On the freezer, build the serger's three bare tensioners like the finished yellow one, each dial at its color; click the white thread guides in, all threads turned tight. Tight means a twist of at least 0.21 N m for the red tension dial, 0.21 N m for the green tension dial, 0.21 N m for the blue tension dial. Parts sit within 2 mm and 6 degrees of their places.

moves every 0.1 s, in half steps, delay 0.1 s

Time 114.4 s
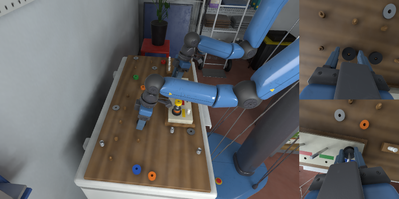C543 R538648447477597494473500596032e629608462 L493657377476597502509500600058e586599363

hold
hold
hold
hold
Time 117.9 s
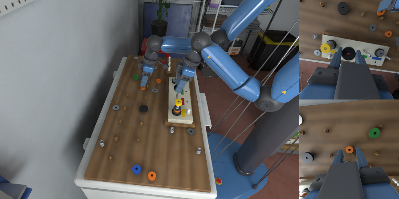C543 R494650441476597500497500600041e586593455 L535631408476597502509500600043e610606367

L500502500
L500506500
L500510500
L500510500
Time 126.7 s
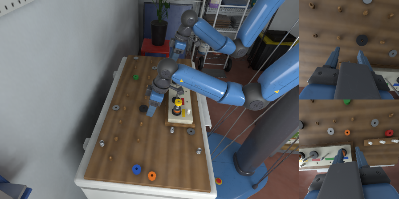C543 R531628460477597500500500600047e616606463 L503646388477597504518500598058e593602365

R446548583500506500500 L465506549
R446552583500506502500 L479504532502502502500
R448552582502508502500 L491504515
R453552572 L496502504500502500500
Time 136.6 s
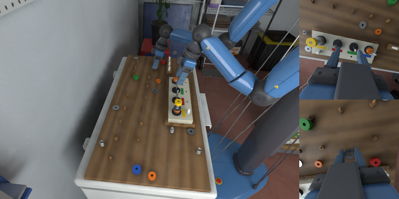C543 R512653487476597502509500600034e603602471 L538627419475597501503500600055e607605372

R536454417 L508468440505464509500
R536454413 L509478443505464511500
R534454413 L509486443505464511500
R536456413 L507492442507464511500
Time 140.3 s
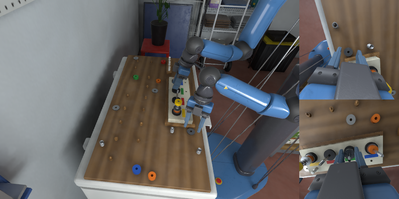C543 R536646428476597502509500600034e621607457 L548650365486596474411500545048e631608354

R500516500500500500512
hold
hold
hold
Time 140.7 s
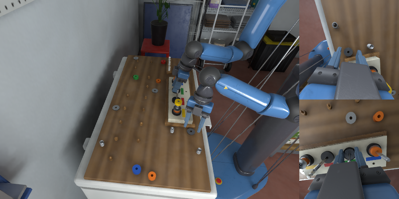C543 R536649428476597502509500600046e622607457 L548650365486596474411500545048e631608354

hold
hold
R502476500
R502454500 L500500500500500500496
R495438506
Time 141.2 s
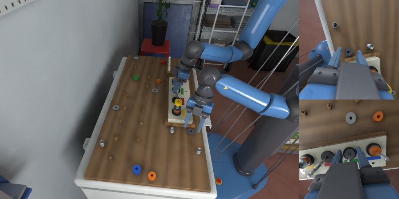C543 R536645428476597502509500600046e621607457 L548650365487596474411500545048e631608354

R489434515500498500500
R477444532500496500500
R467464549500494500495 L500498502
R458492560500494500500
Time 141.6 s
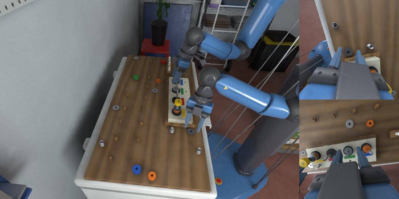C543 R532633433476597502507500600046e615606457 L548650365487596474411500545044e631608354

R454520566500492500500
R454542568500492500500 L500500500
R454554568500492500500
R458558560502494500500
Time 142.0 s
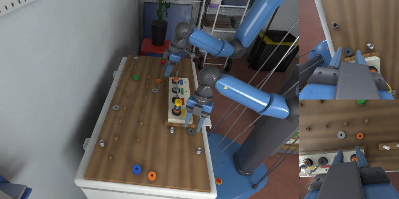C543 R524637445477597500501501600041e612605459 L548650365486596474411500545044e630608354

R465556551502494502500
R477544532500496502500
R489528515
R497514506
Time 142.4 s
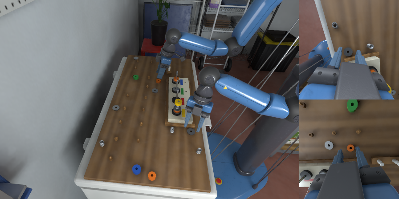C543 R516648456477597499497500600041e609604462 L548650365487596474411500545044e630608354

hold
hold
hold
hold
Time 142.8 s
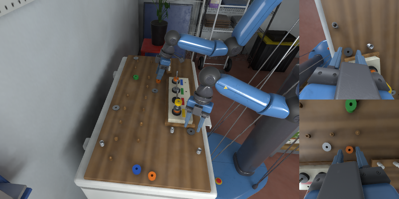C543 R516650457476597499497500600041e609604462 L548650365487596474411500545044e630608354

hold
L500508500
L500516500
L502524500
L500530500
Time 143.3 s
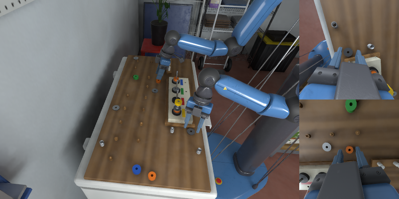C543 R516650457476597499497500600041e609604462 L548652365487596474411500545044e631608354

L500528500
L500522500
L500514500
L500506500
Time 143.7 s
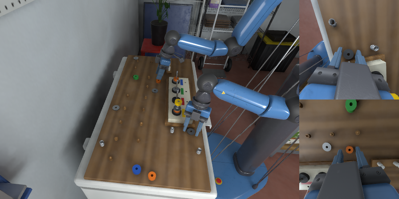C543 R516650457476597499497500600041e609604462 L548658365487596474411500545044e631608354

hold
L500500500500500500485
hold
hold
hold
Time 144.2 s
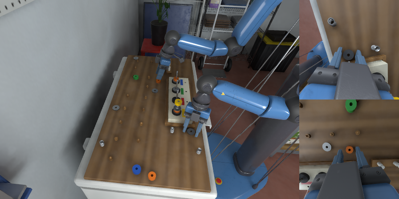C543 R516650457476597499497500600041e609604462 L548659365487596474411500545043e631608354

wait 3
L502500500500500500494
hold
hold
L500500500
L500496500
L500476500
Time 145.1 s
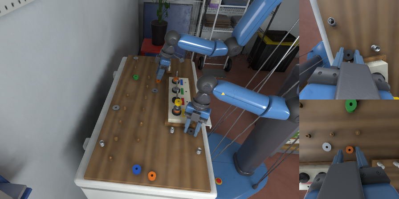C543 R516650457476597499497500600041e609604462 L548659365487596474411500545034e631608354

L500454500
L500440502
L497434508500504500500
L492432521498512500500
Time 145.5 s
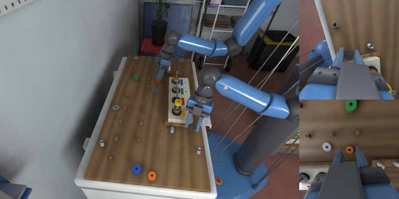C543 R516650457476597499497500600041e609604462 L548648366486596474411499545034e631608354

L489434533498520500500
L484438547502526504500
L479444554503530508500
L479452556501532506500
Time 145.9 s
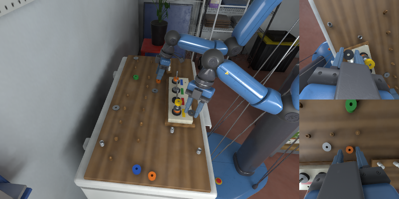C543 R516650457476597499497500600041e609604462 L545634374480595477420497559034e625608356

L481464556500532502500
L481476558500532500500
L481488558500534500500
L483496557498534496500
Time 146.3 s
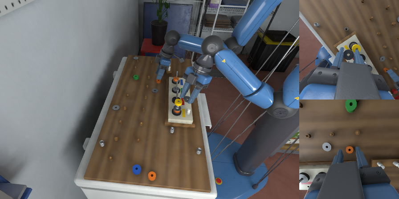C543 R516650457476597499497500600041e609604462 L540627388473595484440496580034e617608361

L485504557497532492500
L483508557497532494500
L483510555498532498500
L485512551502530500500
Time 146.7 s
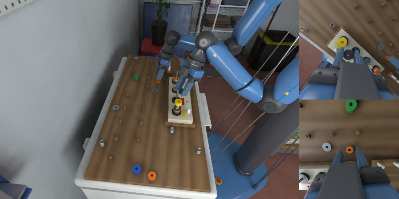C543 R516650457476597499497500600041e609604462 L536629401473596488461501592034e611607366

L486512543502524500500
L491508527500516500500
L497504514500508500500
hold
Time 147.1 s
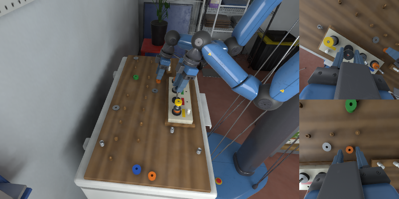C543 R516650457476597499497500600041e609604462 L534631407472596492473501596034e610606368

L500500500
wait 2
L500502500
L498504500
L498506500
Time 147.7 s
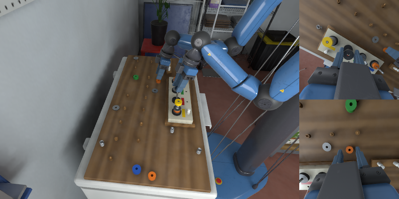C543 R516650457476597499497500600041e609604462 L534631407472596492473500596034e610606368

L498508500
L500510500
L500510500
L500508500
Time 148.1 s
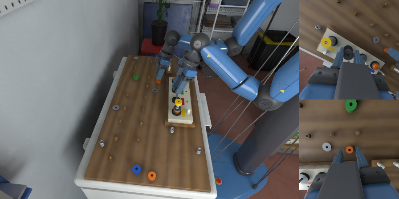C543 R516650457476597499497500600041e609604462 L534633407472596492473500596034e610606368

L500504500
hold
hold
hold
R500506500 L500526500
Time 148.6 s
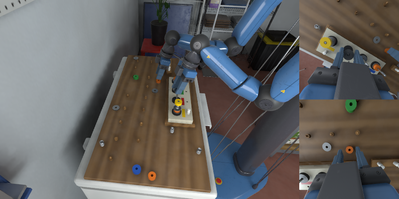C543 R516650457476597499497500600041e609604462 L534634407472596492473500596034e610606368

R500516500 L500552500
R500526500 L500562498
R500530500 L500554498
R500528500 L500534500
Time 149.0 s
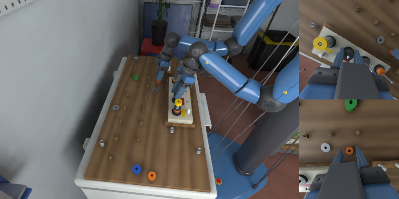C543 R516653457476597499497500600041e609604462 L534643407472596492473501596034e613607366

R500522500 L500514500
R500514500 L500504500
R502506500
hold
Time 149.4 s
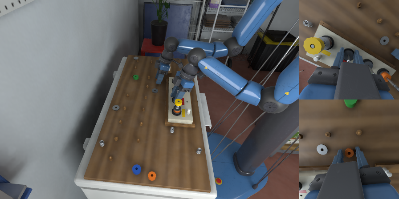C543 R516659457476597499497500600041e609604462 L534648407472596492473500596032e613607365

hold
R500500498500500500481 L502500500500500500514
hold
R500500500
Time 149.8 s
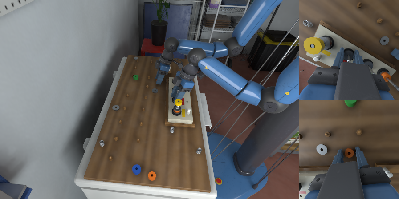C543 R516659457476597499497500600041e609604462 L534648407472596492473500596032e614607365

hold
hold
hold
L500500500
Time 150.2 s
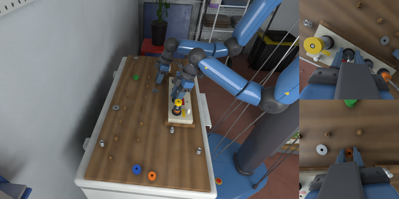C543 R516659457476597499497500600026e609604462 L534648407472596492473500596044e614607365

hold
R500498500500500500494
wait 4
L500468500
R500496498 L500434498
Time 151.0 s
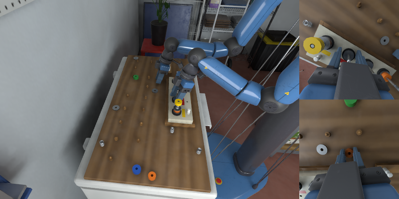C543 R516659457476597499497500600026e609604462 L534647407472596492473500596046e613607366

R505478494 L497414488500502500500
R509456489 L490408473500504500500
R521434472 L483426448500506498500
R534420455 L477452424500508498495
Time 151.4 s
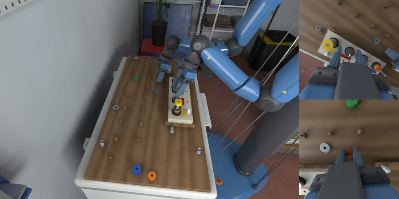C543 R517654456476597499497500600026e610605462 L533631405471596493475500597046e610606367

R546420440 L470480407500510498500
R551428430 L469504399500512498500
R553436427 L467520397500512498500
R553444429 L467528399498510500500
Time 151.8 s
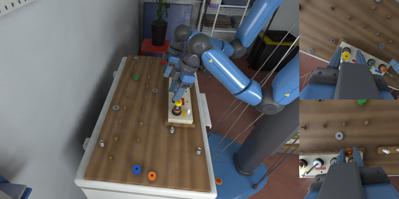C543 R526637444476597499497500600026e614606459 L527626385473596496482499598046e609607363

R546466438 L467530401498510500500
R539486447 L467530401500512498500
R527502464 L467532399500512498500
R514512481 L467532397498510500500
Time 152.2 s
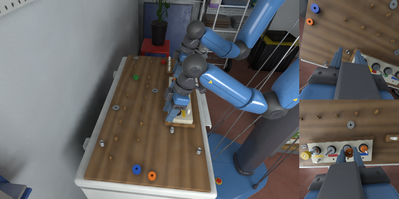C543 R537629429476597499497500600026e618606456 L519633360474597499492499600041e607606357

L467530399498510500500
R500504498 L467530401498512498500
L467532399498512498500
R500500500 L467532401500510498500
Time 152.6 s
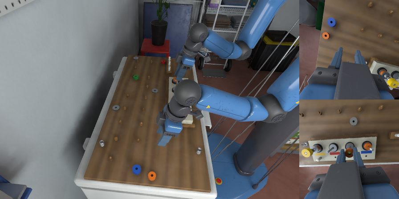C543 R538631428476597499497500600026e619606456 L512639340475597500500500600041e603605352

L470534409500510500500
L477536426498508500500
L484532452498506500500
L492524477
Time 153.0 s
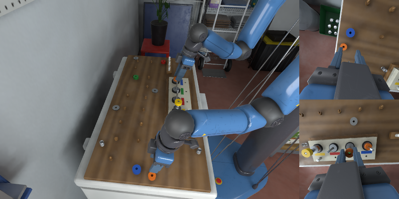C543 R538631427476597499497500600026e619606456 L506647321476597502508499600041e595602345

L497510494
L500502500
hold
hold
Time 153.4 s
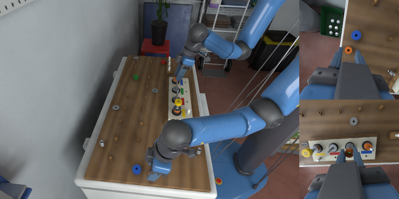C543 R538631428476597499497500600026e619606456 L505650317476597502509500600041e593602344

R500500500
R500502500
R500506502
R500510502
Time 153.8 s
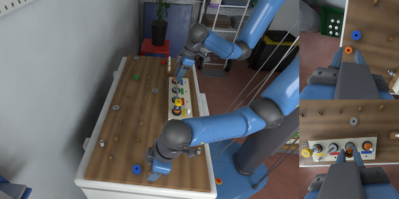C543 R537631428476597499497500600026e619606456 L505650317476597502509500600041e593602344

R500512500
R500510500
R500508500
R502506500
